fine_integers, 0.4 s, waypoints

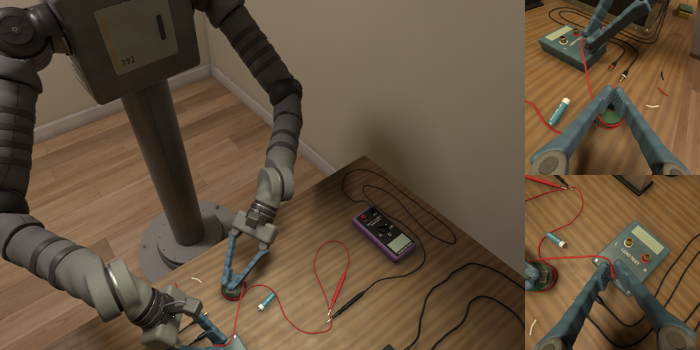R 709 -239 64, 47 37 -80, 74 -66 13, 6. L 615 -140 48, 29 -80 -52, -94 -34 0, 0. Camera 924 -290 798, -51 42 -75, 64 77 -1
70936,-23870,6426,-25766,-12160,-9321,649,61520,-13978,4770,19149,-13448,10778,0

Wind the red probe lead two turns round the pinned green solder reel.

62865,-27076,4538,-26227,-10593,-9075,0,61532,-13881,4103,19225,-13448,10681,29
